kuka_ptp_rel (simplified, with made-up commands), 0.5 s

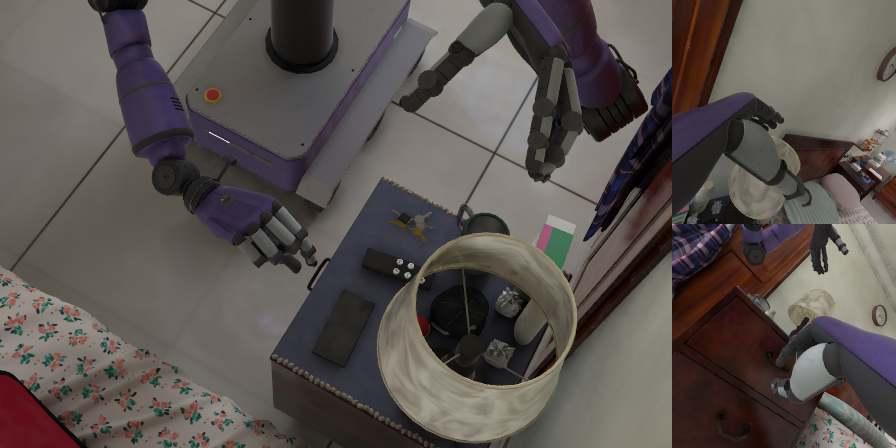R joints 44 -4 -63 53 152 -36 -130, 677 383 73, 17 84 -51, 0 52 86, 14, tips 26 53 217, 37 110 219, 3 76 130, -18 70 116, -38 68 104. L joints 61 61 3 139 26 -114 108, 661 645 835, 93 -4 -35, -12 -97 -19, 168, tips 26 19 216, 37 -182 218, 7 -183 219, -22 -184 213, -49 -181 180. Torso joints 280. Camera 1350 753 1901, -39 -17 -90, -49 87 5

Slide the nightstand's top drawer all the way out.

R: PTP_REL {A1 0.76, A2 -1.32, A3 0.48, A4 -1.97, A5 -0.37, A6 -0.79, A7 -0.11}
R: GRIP(14.0)
